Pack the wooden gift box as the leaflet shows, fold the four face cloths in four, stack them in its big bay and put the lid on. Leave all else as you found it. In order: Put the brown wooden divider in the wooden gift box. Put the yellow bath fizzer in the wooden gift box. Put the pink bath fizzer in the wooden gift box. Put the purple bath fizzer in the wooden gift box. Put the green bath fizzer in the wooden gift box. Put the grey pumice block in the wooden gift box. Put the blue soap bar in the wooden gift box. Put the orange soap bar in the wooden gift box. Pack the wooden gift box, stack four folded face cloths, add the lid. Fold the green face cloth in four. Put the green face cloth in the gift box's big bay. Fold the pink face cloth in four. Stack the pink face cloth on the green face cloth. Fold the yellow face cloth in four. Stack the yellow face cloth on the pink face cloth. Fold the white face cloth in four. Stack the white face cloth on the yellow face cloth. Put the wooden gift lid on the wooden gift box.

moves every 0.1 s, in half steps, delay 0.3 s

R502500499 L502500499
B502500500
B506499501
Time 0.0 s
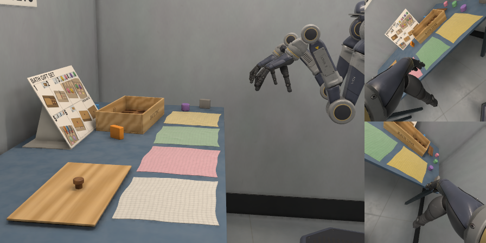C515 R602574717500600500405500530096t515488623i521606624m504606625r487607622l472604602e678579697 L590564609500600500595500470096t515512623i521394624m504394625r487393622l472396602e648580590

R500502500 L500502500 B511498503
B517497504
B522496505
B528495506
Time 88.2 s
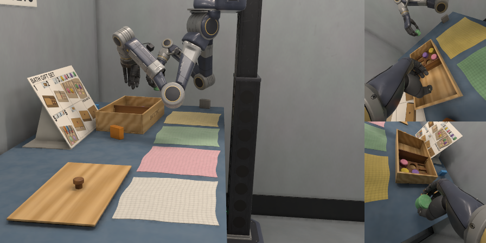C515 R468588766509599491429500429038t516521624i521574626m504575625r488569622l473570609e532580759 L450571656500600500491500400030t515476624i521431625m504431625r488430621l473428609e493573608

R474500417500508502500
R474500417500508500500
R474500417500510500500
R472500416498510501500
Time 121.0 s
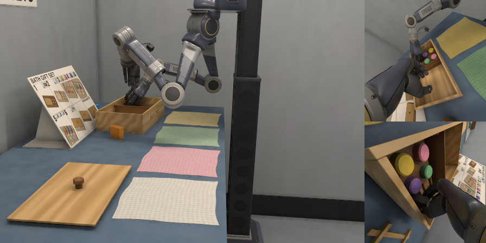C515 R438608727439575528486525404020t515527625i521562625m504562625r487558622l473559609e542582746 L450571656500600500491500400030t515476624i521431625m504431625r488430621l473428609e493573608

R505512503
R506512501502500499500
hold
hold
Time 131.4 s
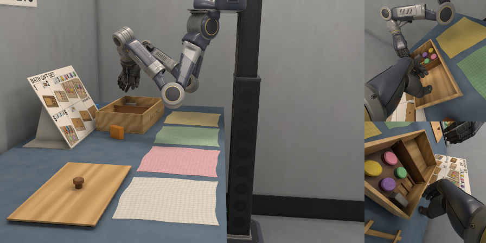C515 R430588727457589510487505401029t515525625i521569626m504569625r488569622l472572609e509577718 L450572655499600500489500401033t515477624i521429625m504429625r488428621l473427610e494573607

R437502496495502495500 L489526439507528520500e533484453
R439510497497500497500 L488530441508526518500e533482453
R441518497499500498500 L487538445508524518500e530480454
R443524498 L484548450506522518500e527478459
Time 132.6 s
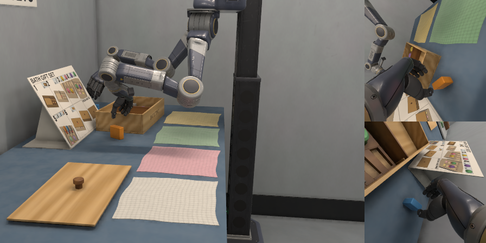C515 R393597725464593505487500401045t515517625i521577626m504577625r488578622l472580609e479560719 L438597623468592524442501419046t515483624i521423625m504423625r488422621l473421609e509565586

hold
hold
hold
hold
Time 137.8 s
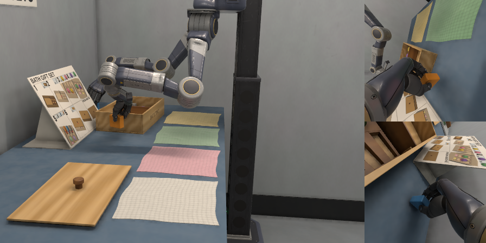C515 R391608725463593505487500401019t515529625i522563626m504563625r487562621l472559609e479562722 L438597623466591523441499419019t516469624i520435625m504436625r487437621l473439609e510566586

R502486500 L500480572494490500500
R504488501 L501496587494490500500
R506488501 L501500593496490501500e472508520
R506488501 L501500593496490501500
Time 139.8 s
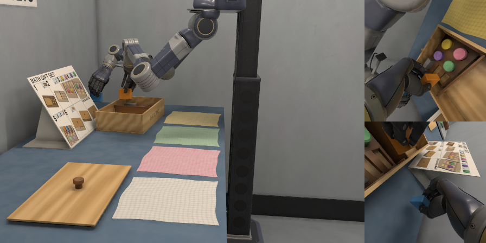C515 R395595727463593505487500401019t515529624i522562625m504563625r487562621l472559609e480561719 L435588707464593490472479406019t515469624i521436625m504436625r487436622l473439609e466557619

R508488502 L498542500
R506490501 L498532500
R504492501 L500522500
L500514498
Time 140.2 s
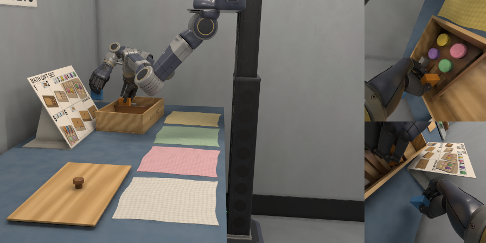C515 R396592727463593505487500401019t515529624i522562625m504563625r487562621l472559609e480561719 L434600707464593490473479406019t515469624i521436625m505436625r487436622l473439609e470561620

R502498500
hold
hold
hold
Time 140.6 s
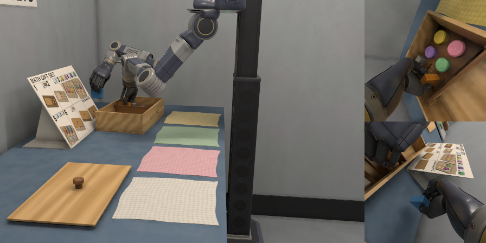C515 R396590727463593505487500401019t515529624i522562625m504563625r487562621l472559609e480561719 L433604707464593490473479406019t515469624i521436625m505436625r487436622l473439609e472563620

hold
L502502500500498500500
L502504500498496501500
L502506500498494501500
L502508500498494501500t500482494m500506498r501503499
L502508500
L502506500
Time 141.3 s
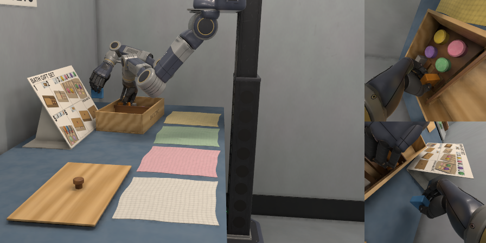C515 R396590727463593505487500401019t515529624i522562625m504563625r487562621l472559609e480561719 L433605707464592489474478406019t515469624i521436625m505436625r487436622l473439609e472563620

L501504502
L500504502
L500504502501500502500
L502506500501500504500
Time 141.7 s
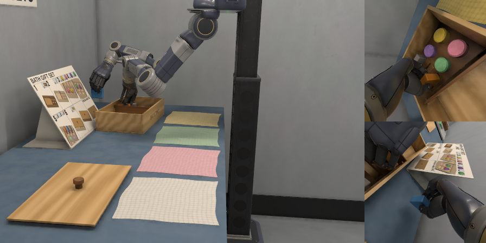C515 R396590727463593505487500401019t515529624i522562625m504563625r487562621l472559609e480561719 L433606707464592487477477405019t515469624i521436625m504436625r488436622l473439609e472563621

hold
L502504499501500502500
hold
hold
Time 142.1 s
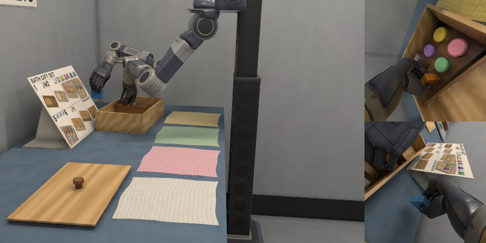C515 R396590727463593505487500401019t515529624i522562625m504563625r487562621l472559609e480561719 L433607707462592487477477405019t515469624i521436625m504436625r488436621l473439609e473564621

hold
hold
hold
L502502500500500502500
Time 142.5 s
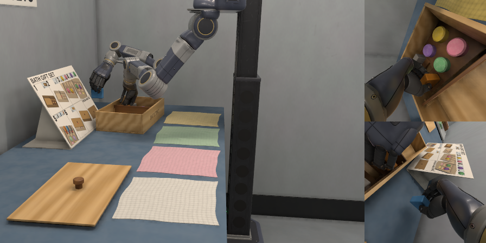C515 R396590727463593505487500401019t515529624i522562625m504563625r487562621l472559609e480561719 L433607707461591487477477405019t515469624i521435625m504436625r488436621l473439609e474564620

L502504499501500502500
L504506499503500503500
L504508499503500505500
L504506499
L502504499501500502500
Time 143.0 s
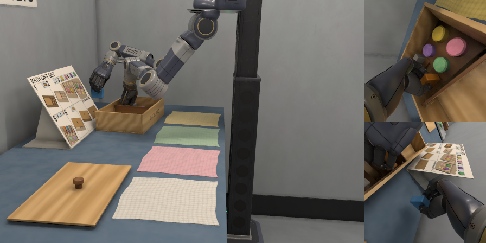C515 R396590727463593505487500401019t515529624i522562625m504563625r487562621l472559609e480560719 L433608707460591488478478405019t515469624i521436625m504436625r488436621l473439609e474565620

hold
hold
hold
Rt500520494i499487496m500496499r501496499
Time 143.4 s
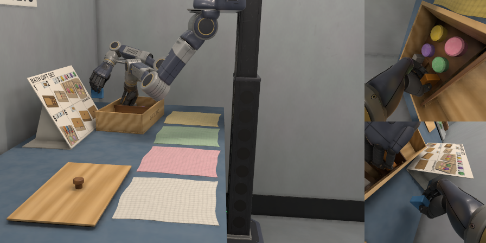C515 R396590727463593505487500401019t515529624i522562625m504563625r487562621l472559609e480560719 L433609707458590489478478405019t515470624i521436625m504436625r488436621l473439609e476566619

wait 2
L502502500t500491498i500505499m500503499r500501500
Lt500501500i500501500m500501500r500501500
Lt500501500i500499500m500498500r500498500l500498500
Lt500502500i500497500m500497500r500497500l500497500
Lt500502500i500496500m500496500r500496500l500496500
Lm500498500r500497500l500497500
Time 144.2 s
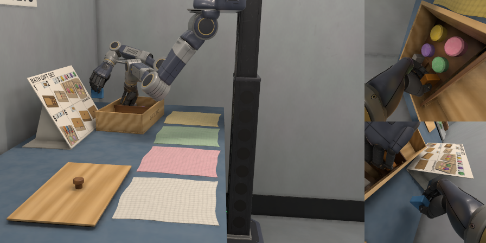C515 R396590727463593505487500401019t515529624i521562625m504563625r488562621l472559609e480561719 L433609707458590489478478405020t515471624i521435625m504436625r488436622l473439609e476566619

Li500499500m500499500
hold
hold
hold
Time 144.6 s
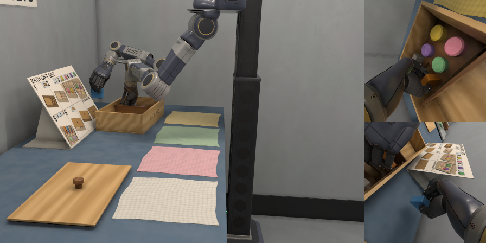C515 R396590727463593505487500401019t515529624i521562625m504563625r488562621l472559609e480561719 L433609707458590489478479405027t515474625i521432625m504432625r488432622l473435609e476566619

hold
hold
L502502499
hold
L502500499
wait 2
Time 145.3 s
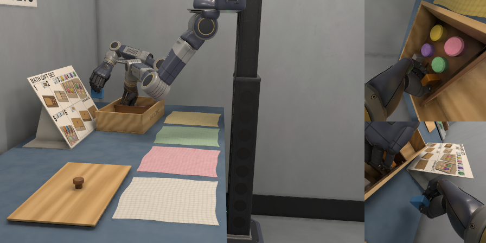C515 R396590727463593505487500401019t515529624i521562625m504563625r488562621l472559609e480561719 L433609707458590489478478405027t515474625i521432625m504432625r488432622l473434609e476566619

L502496500
L502490500
L502484500
L504476501
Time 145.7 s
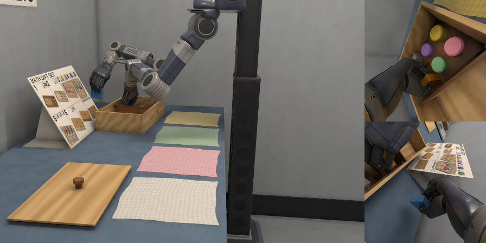C515 R396590727463593505487500401019t515529624i521562625m504563625r488562621l472559609e480561719 L433609707458590489478478405027t515474625i521432625m504432625r488432622l473434609e476566619

L506464501e482486497
L506456500500500498500t500501500r500499500l500498500
L509448482502498492500l500494500
L513442464505494487500m500499500
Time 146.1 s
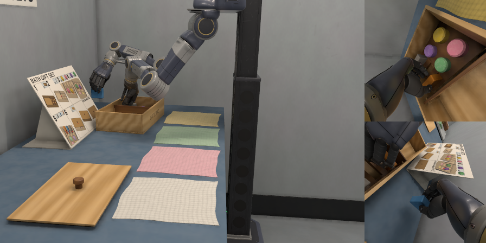C515 R396590727463593505487500401019t515529624i521562625m504563625r488562621l472559609e480561719 L434604707458590489478479405027t515474625i521432625m504432625r488432622l473434609e475566619

L515438448506492483500
L516438438505492481500
L517442432505492479500
L518450428505492479500
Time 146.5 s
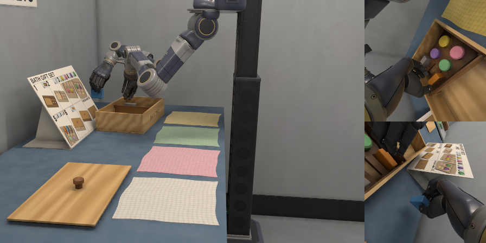C515 R396590727463593505487500401019t515529624i521562625m504563625r488562621l472559609e479561719 L436592702465593491480483404028t515475625i521432625m504431625r488431622l473429610e473563616

L522462423505492481500e525500457
L523472417504492483500
L524478413504492483500
L526478414504494483500
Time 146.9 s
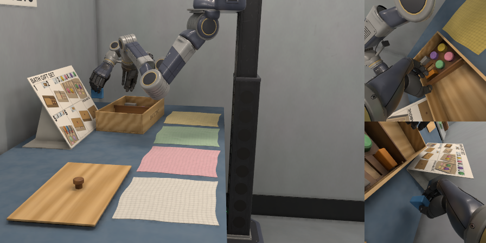C515 R396590727463593505487500401019t515529624i521562625m504563625r488562621l472559609e479561719 L440580687479598494483490402028t515475625i521432625m504431625r488431622l473428609e476563608

L526480414504494484500l499500500
L523482417504494484500e539502467
L519484433503496486500e528492462
L515490450502496490500e520484462
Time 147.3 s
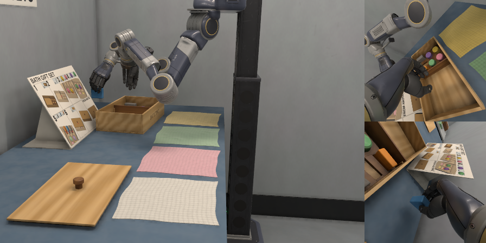C515 R396590727463593505487500401019t515529624i521562625m504563625r488562621l472559609e480561719 L446575668492600498488496401029t515475625i521432625m504431625r488431622l473428609e486565599

L509496473e510488476
hold
hold
hold
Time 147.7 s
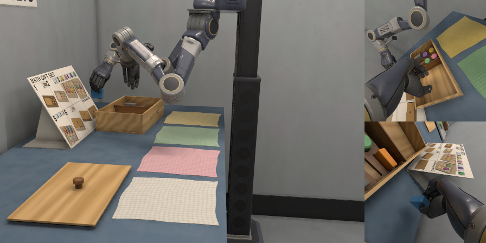C515 R396590727463593505487500401019t515529624i521562625m504563625r488562621l472559609e480561719 L450571655500600500491500400029t515475625i521432625m504431625r488431622l472428610e493564591

hold
R515490500498500501500
R527478499496500501500
R545474495494502499500t500519494i499486495
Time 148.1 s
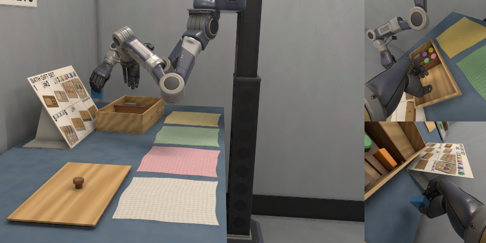C515 R396590727463593505487500401019t515529624i521562625m504563625r488562621l472559609e479561719 L450571655500600500491500400029t515475625i521432625m504431625r488431622l472428610e493563590

R558474492495502497500
R567486488495502497500e536522480
R570496485492502498500e546526481
R570502483492502498500e553530487
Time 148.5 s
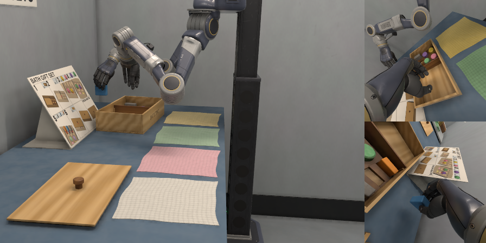C515 R403585726464593502486497401019t515529624i521562625m504563625r488562621l472559609e482563717 L450571655500600500491500400029t515475625i521432625m504431625r488431622l472428610e493563590

R572504483492502498500e554530489
R572504483492502498500
R570504483493504496500
R564508485495502497500
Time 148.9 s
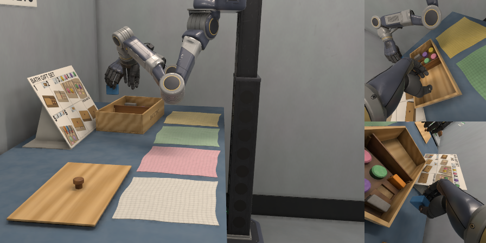C515 R420584722465593498484492402019t515529624i521562625m504563625r488562621l472559609e495570713 L450571655500600500491500400029t515475625i521432625m504431625r488431622l472428610e493563590

R554518489494502499500
R534534494
R517548498
R506554500e534510513
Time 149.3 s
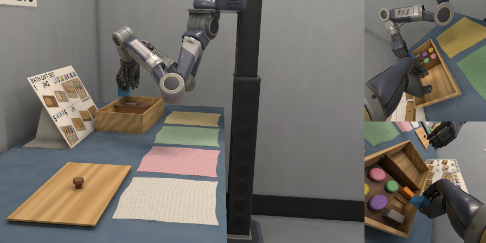C515 R433586719466594495482488402019t515529624i521562625m504563625r488562621l472559609e505575714 L450571655500600500491500400029t515475625i521432625m504431625r488431622l472428610e493563590

R502552499
R500542498
R501534502
R500524502
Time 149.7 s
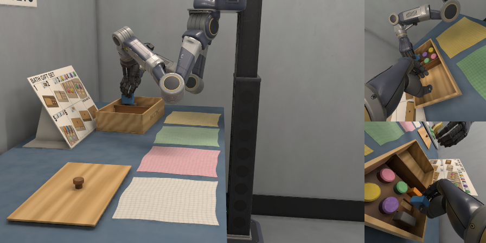C515 R436596718466594494482487403019t515529624i521562625m504563625r488562621l472559609e516579717 L450571655500600500491500400029t515475625i521432625m504431625r488431622l472428610e493563590

R500518500
hold
R502504500
hold
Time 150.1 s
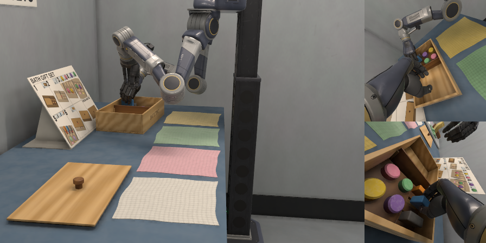C515 R436603718466594494482487403019t515529624i521562625m504563625r488562621l472559609e520580720 L450571655500600500491500400029t515475625i521432625m504431625r488431622l472428610e493563590

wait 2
R502502500
R502506499500498500500
R502510499
R502510500
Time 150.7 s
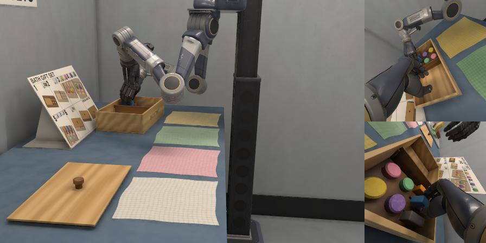C515 R436603718466594494482487403019t515529624i521562625m504563625r488562621l472559609e520580720 L450571655500600500491500400029t515475625i521432625m504431625r488431622l472428610e493563590

R500506502
R499504504502500500500
R500504502504500501500
R500504498506500501500
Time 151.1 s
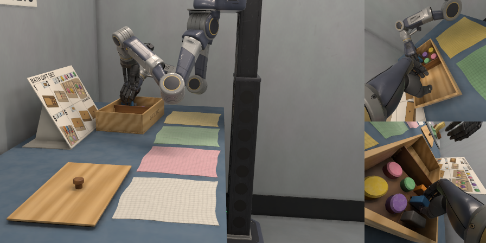C515 R436605718466594493483487402019t515529624i521562625m504563625r488562621l472559609e521581721 L450571655500600500491500400029t515475625i521432625m504431625r488431622l472428610e493563590

R502504499
R502504499504500501500
hold
R502502500
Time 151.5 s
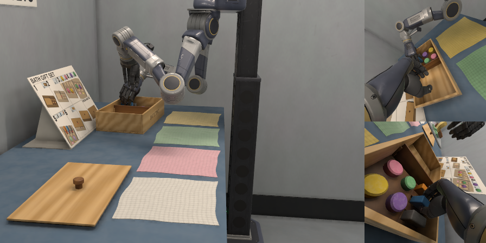C515 R435606718466594496483489402019t514529624i521562625m504563625r488562621l472559609e521581721 L450571655500600500491500400029t515475625i521432625m504431625r488431622l472428610e493563590

hold
hold
hold
R502502500502500500500t501519494r500496498
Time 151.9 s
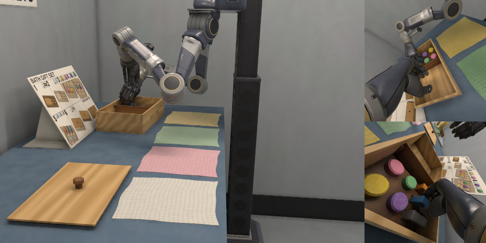C515 R435607718465594497483491402019t514529624i521562625m504563625r488562621l472559609e521581721 L450571655500600500491500400029t515475625i521432625m504431625r488431622l472428610e493563590

R502504499506500501500
R503506497508500502500
R503506495510500502500
R503506497508500502500
R503504497506500501500
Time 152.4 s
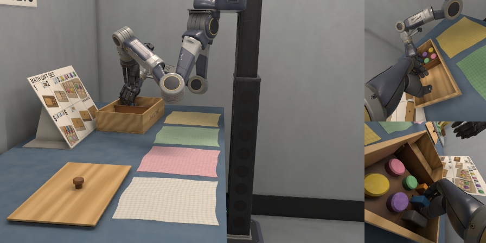C515 R435607718465594500483493402019t514528624i521562625m504563625r488562621l472559609e522581722 L450571655500600500491500400029t515475625i521432625m504431625r488431622l472428610e493563590

hold
R502502500r500498499
hold
hold
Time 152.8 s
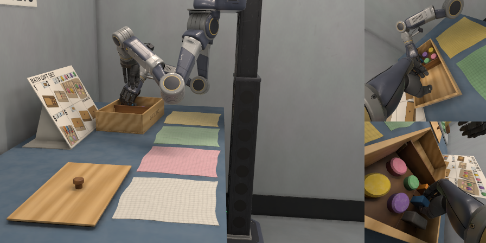C515 R435608717464593505483498401019t515528624i521562625m504562625r488562621l472559609e524582723 L450571655500600500491500400029t515475625i521432625m504431625r488431622l472428610e493563590

hold
Rt501510498i499493498m500498499r500499500
Rt501500500i500499500m500499500r500499500
Rt500499500i500502500m500502500r500502500l500502500
Rt500498500i500503500m500503500r500503500l500503500
Rt500497500i500504500m500505500r500505500l500505500
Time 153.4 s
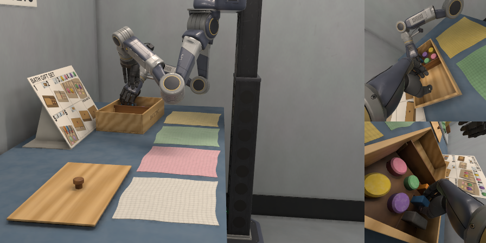C515 R435608717464593505483499401020t515528625i521562625m504563625r488562621l472559609e525582723 L450571655500600500491500400029t515475625i521432625m504431625r488431622l472428610e493563590

Rr500503500
Rm500503500
Rm500503500
hold
